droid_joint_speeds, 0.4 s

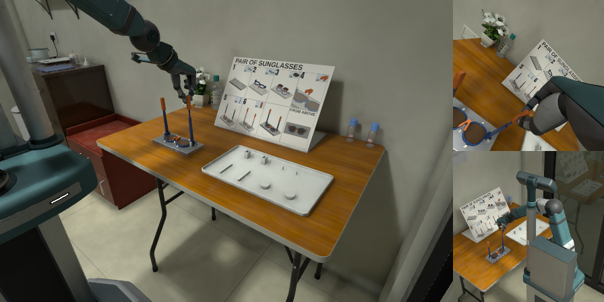R joints -86 14 113 10 -1, 89 558 189, 2 10 -100, 6 99 10, 2, tips 15 34 124, 16 56 125, 7 46 63. Torso joints 516. Base. Camera 689 -15 433, -54 69 -48, 80 61 -2

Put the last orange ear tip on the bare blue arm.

[0.00, 0.05, 0.03, -0.08, 0.00, 1.00, 0.000, 0.000, 0.000, 0.000, 0.000, 0.000, 0.000, 0.000, 0.000, 0.000, 0.000, 0.000, 0.000]
